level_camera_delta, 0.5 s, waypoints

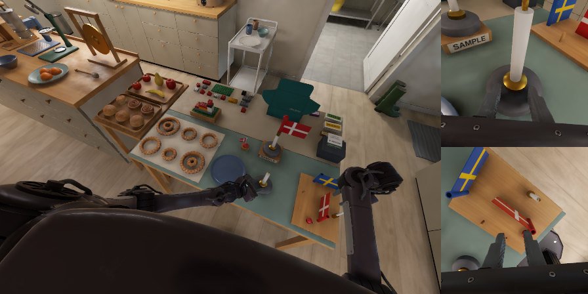R 467 658 207, 0 100 0, 31 0 -95, 28. L 189 804 319, 76 53 38, 44 0 -90, 40. Base. Camera 845, 0 82 57, 100 0 0

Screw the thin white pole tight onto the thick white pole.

R560514471499543499500 L494514498498500504500 B500500500
